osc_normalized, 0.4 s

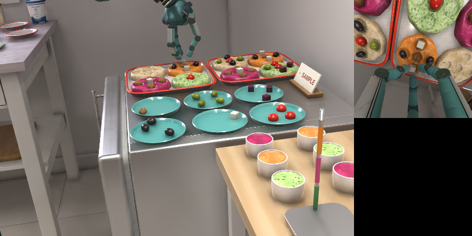R 454 468 908, 4 4 -100, -100 0 -4, 22, tips 0 -19 153, 18 10 154, -16 9 152. Base. Camera 601 -752 1235, -14 90 -41, 99 11 -8

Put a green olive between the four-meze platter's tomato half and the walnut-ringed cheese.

[0.100, -0.438, 0.026, -0.021, 0.013, -0.170, 0.66, 0.000, -0.001, -0.006, 0.001, -0.001, -0.006, 0.000, 0.000, 0.000, 0.000, 0.000, 0.000]
